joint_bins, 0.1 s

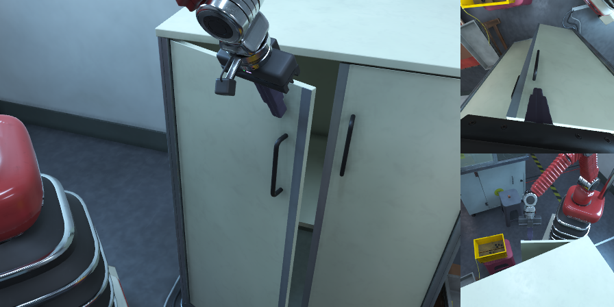R joints 33 23 101 40 44 -84, 614 -252 943, 49 23 -84, -42 91 0, 0. Camera 204 -871 1364, 36 73 -58, 90 -44 0

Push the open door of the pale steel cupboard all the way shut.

123 132 122 126 127 134 2
